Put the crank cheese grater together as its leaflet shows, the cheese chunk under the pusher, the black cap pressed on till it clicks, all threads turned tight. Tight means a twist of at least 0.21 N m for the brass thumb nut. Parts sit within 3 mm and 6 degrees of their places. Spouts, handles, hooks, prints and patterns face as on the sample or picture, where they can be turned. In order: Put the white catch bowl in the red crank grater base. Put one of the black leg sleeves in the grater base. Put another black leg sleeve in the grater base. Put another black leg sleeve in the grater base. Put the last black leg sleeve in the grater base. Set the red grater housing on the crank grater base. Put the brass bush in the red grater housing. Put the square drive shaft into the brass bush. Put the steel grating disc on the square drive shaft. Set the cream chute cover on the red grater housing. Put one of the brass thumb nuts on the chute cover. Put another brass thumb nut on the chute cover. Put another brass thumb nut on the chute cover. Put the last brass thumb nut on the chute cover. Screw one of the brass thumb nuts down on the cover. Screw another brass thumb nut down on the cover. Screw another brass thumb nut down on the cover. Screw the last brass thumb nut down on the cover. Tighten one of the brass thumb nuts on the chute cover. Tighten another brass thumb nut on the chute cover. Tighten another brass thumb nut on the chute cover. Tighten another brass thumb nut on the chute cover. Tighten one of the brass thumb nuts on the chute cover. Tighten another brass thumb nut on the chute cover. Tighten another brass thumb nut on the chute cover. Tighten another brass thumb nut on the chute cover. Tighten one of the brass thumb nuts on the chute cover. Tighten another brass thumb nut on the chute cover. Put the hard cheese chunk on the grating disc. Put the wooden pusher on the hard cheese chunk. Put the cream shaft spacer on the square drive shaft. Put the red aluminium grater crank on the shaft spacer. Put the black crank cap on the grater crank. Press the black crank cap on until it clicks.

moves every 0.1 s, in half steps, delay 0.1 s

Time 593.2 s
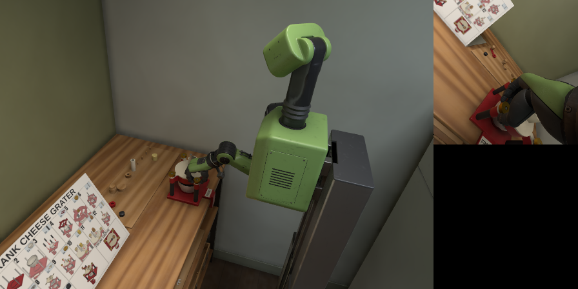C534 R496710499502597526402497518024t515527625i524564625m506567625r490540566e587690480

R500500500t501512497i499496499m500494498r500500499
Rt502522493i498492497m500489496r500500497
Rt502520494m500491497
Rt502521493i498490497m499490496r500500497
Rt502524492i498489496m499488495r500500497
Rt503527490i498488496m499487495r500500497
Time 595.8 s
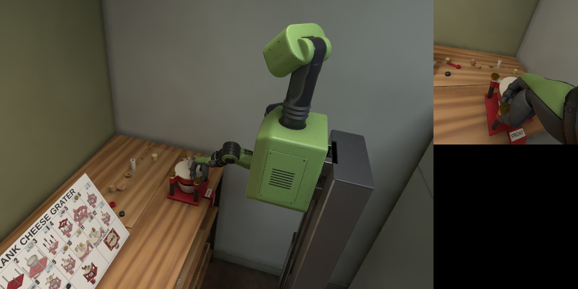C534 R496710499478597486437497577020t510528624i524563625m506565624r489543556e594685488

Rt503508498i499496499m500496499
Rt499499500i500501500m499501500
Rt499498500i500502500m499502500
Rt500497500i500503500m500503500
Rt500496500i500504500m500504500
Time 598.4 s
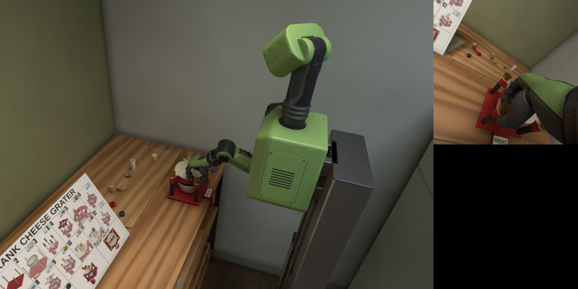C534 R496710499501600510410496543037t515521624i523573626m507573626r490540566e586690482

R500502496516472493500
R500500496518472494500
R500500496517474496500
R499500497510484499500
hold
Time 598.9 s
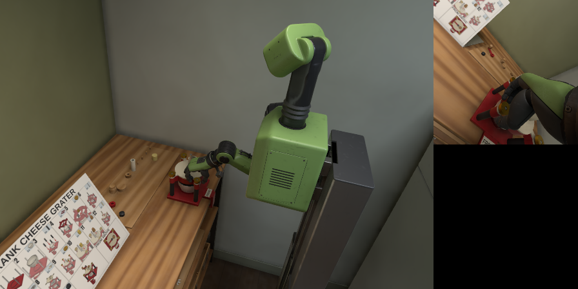C534 R496710499502597525402497519038t515521624i523573625m507573626r490540566e587690480

hold
R500502500t500504500i500496500m500495499
Rt500505500m500494499
Rt500505500i500495500m500494500
Rt500504500i500495500m500495500
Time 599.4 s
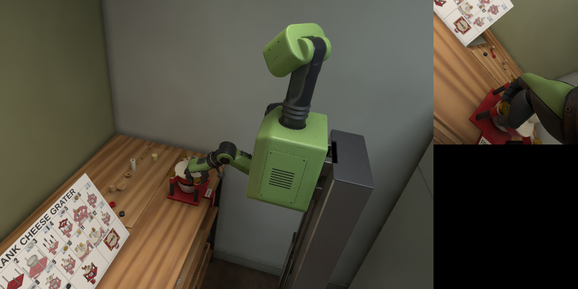C534 R496710499501597526402496518028t515525624i523569625m507568625r490540566e588690480

Rt500504500i500495500m500495500
R500500500498502499500t500499500i500495500m500495500
R499500502493512500500i500495500m499500500
R501500503486522503500t500502500i500499500m500498499
R501498503483528504500t501514497i499495498m500493497r500500498
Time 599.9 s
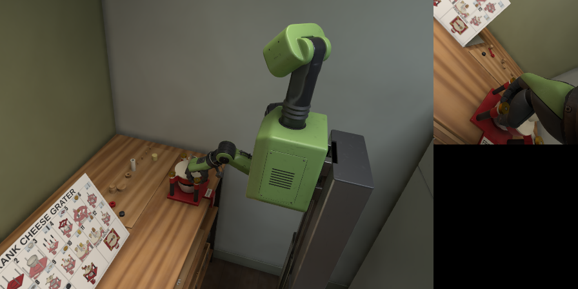C534 R496710499502598520404497526024t515525625i524563626m506566626r490540566e587690481

R501498503482528506500t502524492i498490496m500488495r500500497
R502498504484528507500t502522493r500500497
R502498504483528508500t503522493m499487495r500500497
R501498506483528508500t504524491i498489496m498485494r500500497
R501498506485528509500t506528490i498488496m498484493r500500497
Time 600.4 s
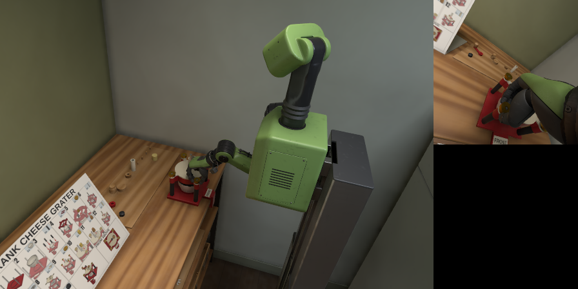C534 R496710499499600504414497551020t512528624i523561625m507565625r490540562e587689483

R504498505484528511500t507529489m499483493r500500497
R504498505483528513500r500501497
R504498505484528514500t508529489m499483493r500501497
R506500506484526514500
R507500504483526516500t511530488r500501498
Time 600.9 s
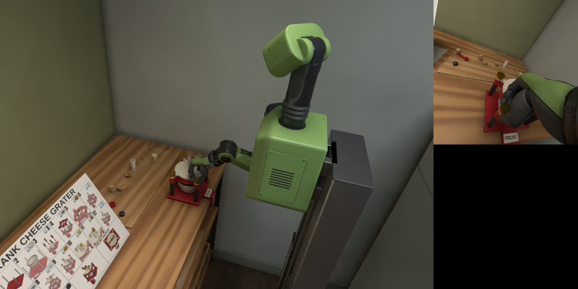C534 R496710499487599491429496570019t510528624i523560625m507565625r490541557e591687486

R507500504483524516500
R507502504489514510500
hold
Rt513530488r500501500
hold
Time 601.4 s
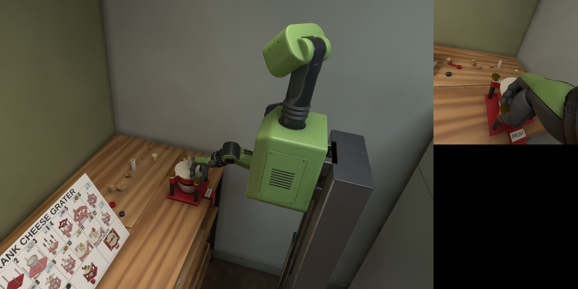C534 R496709499478597486436496577019t511529624i523560625m507566625r490543556e594685488

Rt510523493i499492497m498486495
Rt503508498i499497499m499495499
R504502505t499499500i500501500m500501500r500499500
Rt499498500i500502500m500502500
R505502503498502499500t500497500i500503500m500503500
R503502502t500497500i499504500m500504500
Rt502492500i500512500m500510500r500499504
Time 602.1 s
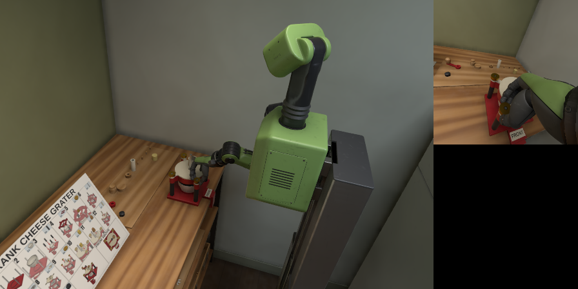C534 R496709499478596486437497578028t510525624i524565625m507569625r490542556e594685488

Rt504493500i499512500m499511500r500499505
Rt504496500i500508500m499510500r500500507
Ri500502500m498507500r500499506
Ri500499500
Rm499502501
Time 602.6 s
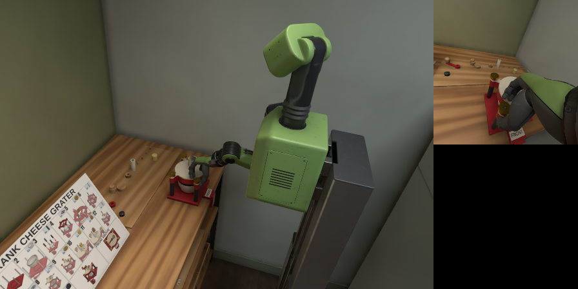C534 R496709499478597486437497578044t514519624i523575625m506581625r490540565e594685488

Ri500499500m500500501r500500501
Rt501500500m500499501r500500501
hold
R498500499m500498501
R498486496500502500500
R494472494m501498500
R490470494499506494500m501497500
R486474496496508488500m500496499
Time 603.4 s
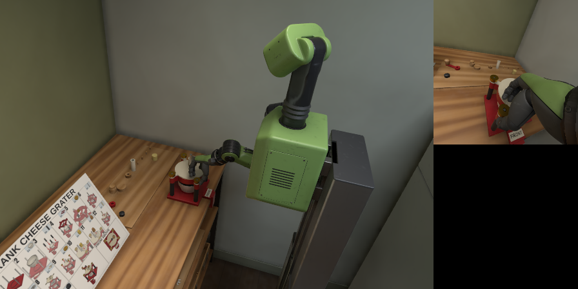C534 R496706499478597486438497579043t515519624i524575625m506578626r490540566e590687488

R469462509498508487500m500497500
R455446524504506493500
R446434537509506501500
R445426548512504507500
R448422550514504511500
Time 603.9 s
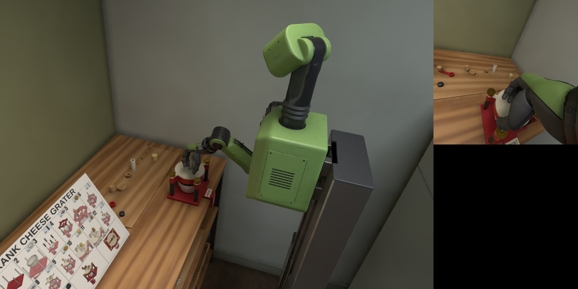C534 R485692505482598490444498583041t515519624i524575625m506575626r490540566e565690493

R452420551516504512500
R459418552516506512500
R467420557518506509500
R488446565519506500500
R514482569519508488500
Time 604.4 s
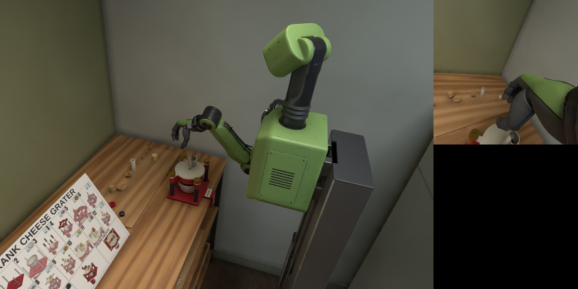C534 R474671520473596506448480583041t515519624i524575625m506575626r490540566e550683507

R541526556515506479500
R557562537511502471500
R565578521507500469500
R569580514504498470500
R571578511503498469500
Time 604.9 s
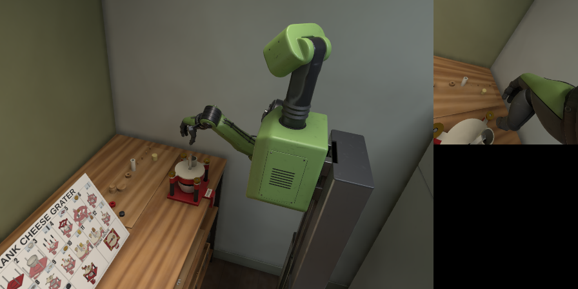C534 R485681531493598517447482583041t515519624i524575625m506575626r490540566e563679513

R571574511503498469500
R563564508502496473500
R552556506501494479500
R531546503500494488500
R512534500499492494500
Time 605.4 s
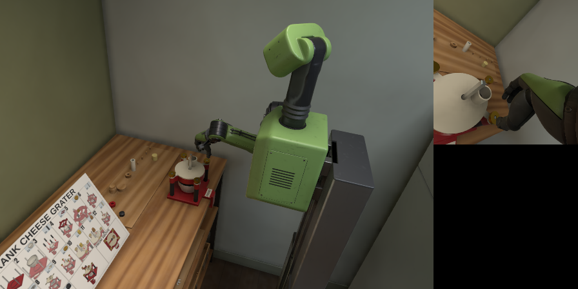C534 R504700534517597519441494581041t515519624i524575625m506575626r490540566e581676514

R501518498
hold
hold
hold
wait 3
R497500501
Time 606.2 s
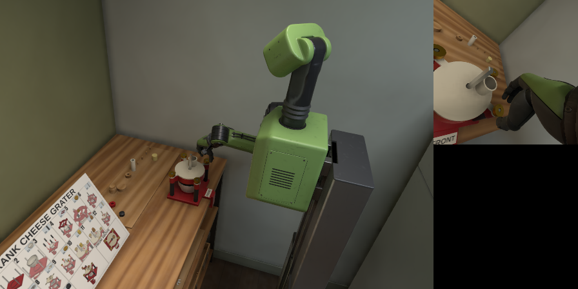C534 R505704534519596519438496579041t515519624i524575625m506575626r490540566e584675514

hold
hold
hold
R501512498500496500500t500501500i500499500m500498499
R501524498499492502500t500509499i500496499m500495498r500500499
R500526500499492502500t500502500i500499500m500498500r500499500
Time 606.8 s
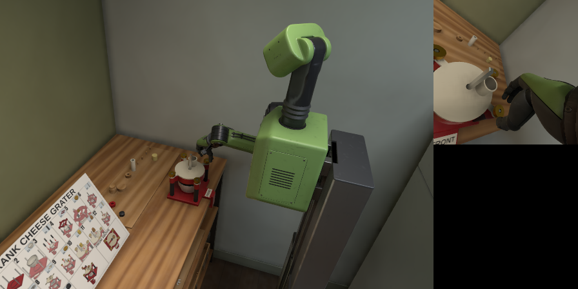C534 R505706534518596519437496577040t515519624i524574625m506574625r490540566e585675513

R500520500500494500500t501510498i500495499m500495499r500500498
R498512499t500497501i500501501m500502501r500500501
hold
R498500499500500500500t500495501m500503501
Rt500498500
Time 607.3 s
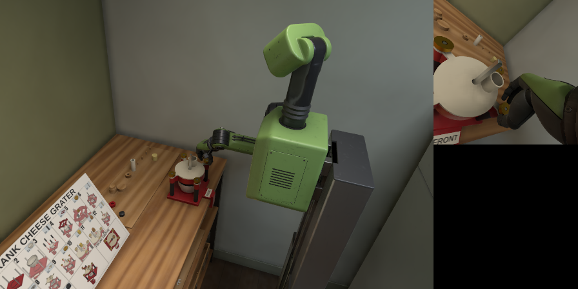C534 R505710534517597519434497575036t515522624i524573626m506573625r490540566e586675512

R501500498t500505500i500495500m500496500
Ri500494500m500495500
Ri500494500m500495500
Rt500504500i500494500m500495500
Rt500504500i500494500m500495500
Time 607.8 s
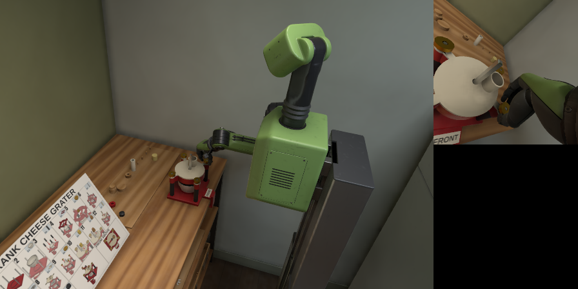C534 R505710534517597519434497575027t515526624i524567626m506568625r490540566e586675512

Rt500499500i500494500m500499500
Rt500505499i500496499m500497499
R500500500t501518495i499492497m500492497r500500497
Rt502524492i498490496m499489495
Rr500500497
Rt502523493i498490497m499489496r500500497
Rt503525491i498488496m500487495r500500497
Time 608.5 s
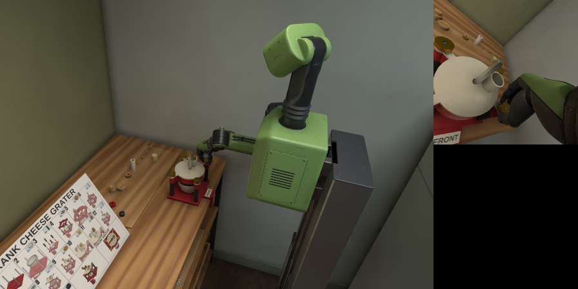C534 R505710534517597519434497575021t515528624i524562625m506566625r490540563e587675512

Rt503528490i498487496m500486495r500500497
Rt503531488i498486495m500484494r500500497
R500498500499502502500
R501498503497512505500t503528490i498488496m499486494r500501497
R501498503495522509500t502522493i498491497m499489495
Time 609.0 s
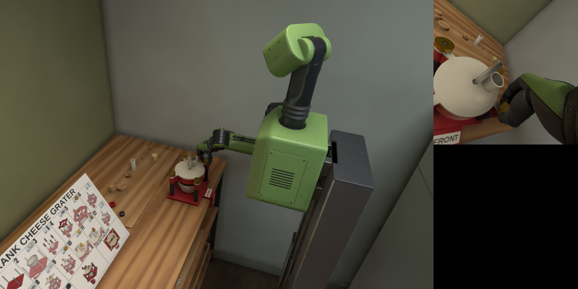C534 R505710534517597519434497575020t515528624i524561625m507565626r490540559e587675512

R501498503492528509500t502524492m499488495
R501498503494528510500t503527490i497489496m499487494r500501499
R501498503494528510500t503530488i497488495m499485493
R502498504494528513500t504531488i497487495r500502499
R503498502494528513500i498487495
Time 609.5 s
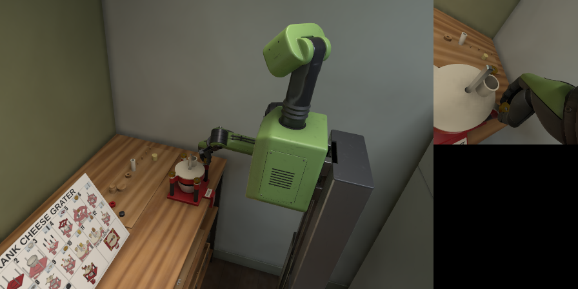C534 R505710534511599509456497590020t515528624i523561625m506565625r490542556e584677512

R503498502494526513500
R503498502496526514500
R503498502495526516500
R504498500497526517500
R504498500496526518500
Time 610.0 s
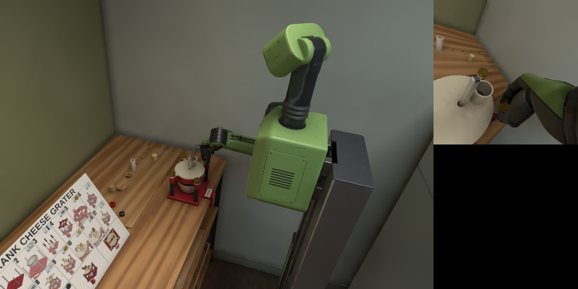C534 R505710534499600503479497598019t514528624i524560625m506565625r490543556e585676512

R504498500496524521500
R507498500498520522500
R507500500499514525500
R507500500498510527500
R506500499498506518500
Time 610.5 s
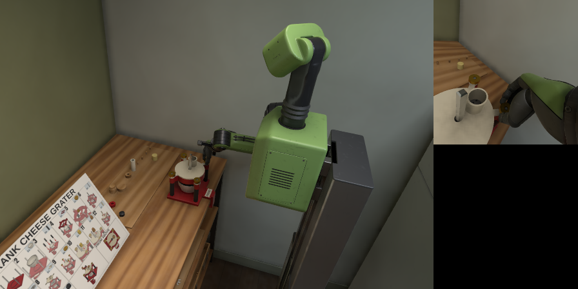C534 R505710534479598503497496600020t513528624i524560625m506566625r490543556e591671515

Rt508532487m500484494
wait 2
Rt504517495i498494498m499491497
Rt500499500i500499500m499500500
Rt500498500i500501500m499501500
Rt500498500i500503500m500502500
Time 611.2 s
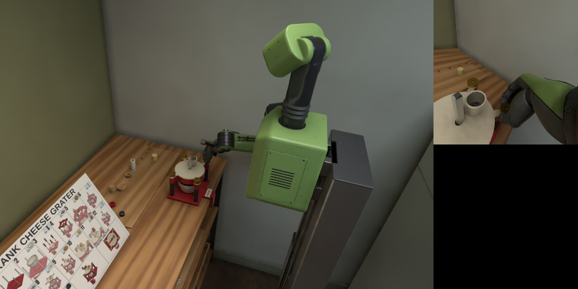C534 R505709534474597503499497600022t512526624i524561625m506567625r490543556e592670515

Rt500497500i500504500m500503500
Rt501493500i500511500m500508500r500499502
Rt502493500i500514499m500508500r500499505
Ri499510500m500504500r500499505
Rt502499500i499503500r500499505
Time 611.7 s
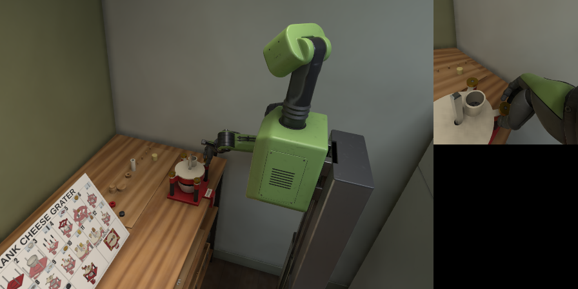C534 R506710534474597503499497600041t514519624i524574625m506575625r490542559e593670515

Rt501500500r500499505
R500498500r500499504
Rr500499503
hold
hold
R497500501500498488500t501503500i500499500m500499500
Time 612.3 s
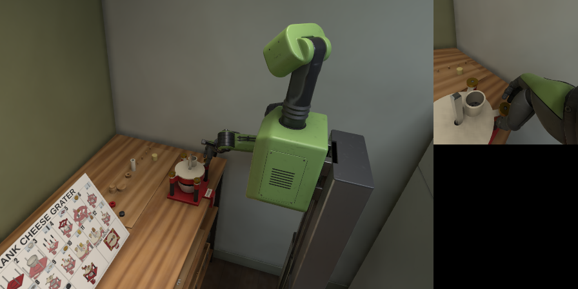C534 R506709534474597503499497600041t515519624i524575625m506575625r490540566e592670515

R496500500500492477500t501510499i500495500m500496499r500500499
R494500499502486473500t500504500i500498500m500498500r500500501
R494500499503482476500t501510498i500494499m500494499r500500498
R496500500502480478500t500496501i500501500m500500501r500500501
R498500499503478480500
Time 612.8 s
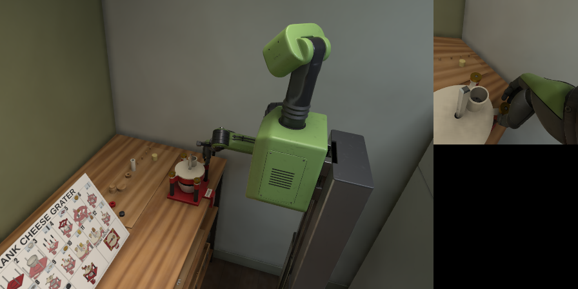C534 R505710534493600503487497599029t516526623i524570625m506570624r490540565e585676512

R498500499503476483500t499493501m500503501
R497500498505474484500t499497500
R497500498504474486500t500499500
R497500498506474487500
R498500499506472487500
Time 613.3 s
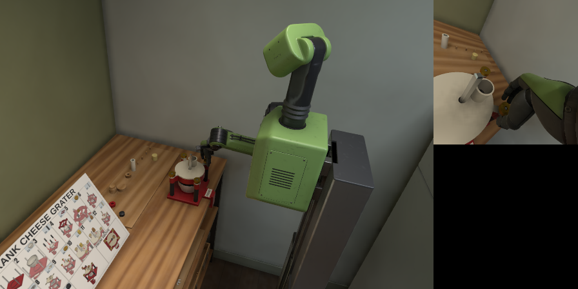C534 R505710534507600506465497593037t515520625i524572625m506573626r490540566e584677512

R499500497506472487500
R498500496506472490500
R498500496506474490500
R499500497506472490500
R499500497506474490500
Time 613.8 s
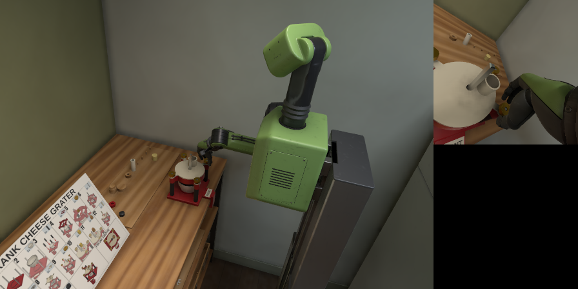C534 R505710534515598515442497581037t515520625i524572625m506573626r490540566e586676512

R499500497504484493500
hold
hold
hold
Rt500506500i500495500m500495500
hold
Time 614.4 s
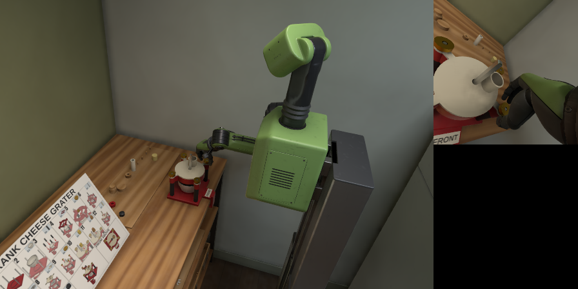C534 R505710534518597519434497575037t515521625i524572625m506573626r490540566e586676512

Rt500506500i500495500m500494500
Rt500505500i500495500m500494500
Rt500500499i500495500m500494500
R500502500499502502500i500495500m500499499
R499500502497510505500t500502499i500499500m500498499
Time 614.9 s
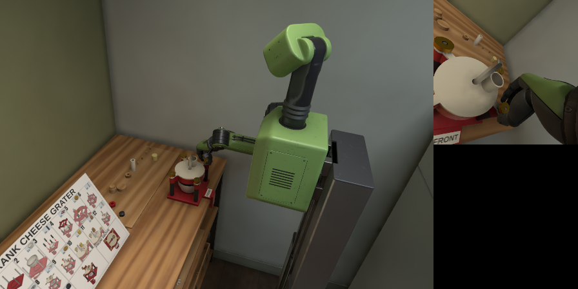C534 R505710534517597519434497575025t515525625i524564626m506566626r490540566e586676512

R501500503495522509500t501515497i499496498m500493497r500500499
R502500501494528510500t502526493i499491497m500488496r500500497
R502498501494528510500i499491497
R501498503494528510500t502522493r500500497
R501500503494528513500m499488495r500500497
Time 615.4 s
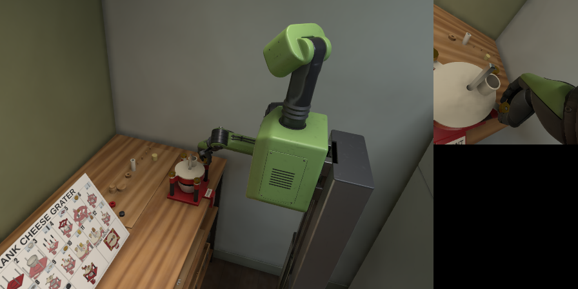C534 R505710534513598512449497586020t515528624i524562625m507565626r490540564e585676512

R502498504494528513500t504523492i498492497m499487494r500500497
R502498504494526513500t505526491i498491497m499485494r500500497
R503498502496526514500t506529489i498490496m499484493r500500497
R505498503495526516500t506530488i498490496m499483493
R505498503497526517500t507530488r500501498
